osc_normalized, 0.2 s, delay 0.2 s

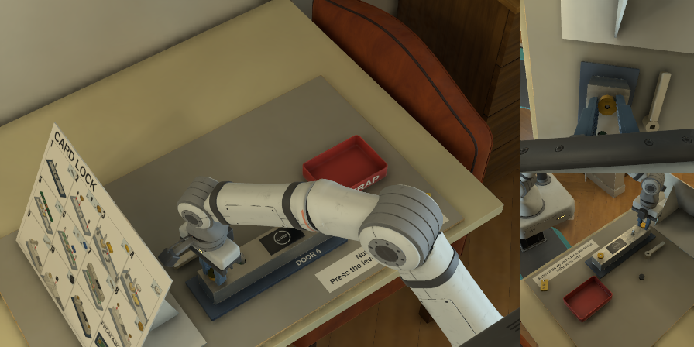R 532 327 871, 0 -1 -100, 94 33 -1, 23. Camera -289 591 2261, 56 -25 -79, -45 -89 -3

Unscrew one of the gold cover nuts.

[0.000, 0.000, 0.000, 0.005, 0.009, 0.705, 0.74]
